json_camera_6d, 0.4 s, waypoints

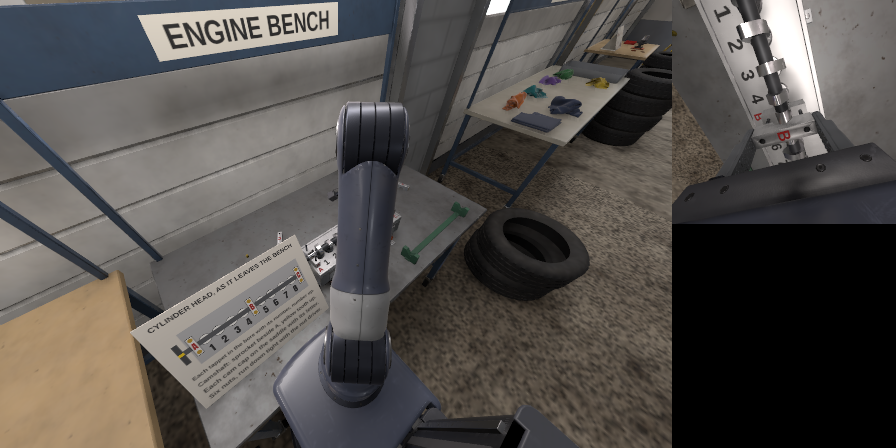R 65 -21 821, 0 67 74, -64 -57 51, 75. Base. Head -40 48. Camera 778, 0 -67 -74
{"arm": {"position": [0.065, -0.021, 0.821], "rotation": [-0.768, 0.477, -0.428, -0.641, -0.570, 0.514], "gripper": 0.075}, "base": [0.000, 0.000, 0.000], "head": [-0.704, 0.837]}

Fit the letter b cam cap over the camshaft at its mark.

{"arm": {"position": [0.065, -0.014, 0.829], "rotation": [-0.768, 0.477, -0.429, -0.641, -0.570, 0.514], "gripper": 0.066}, "base": [0.000, 0.000, 0.000], "head": [-0.701, 0.837]}
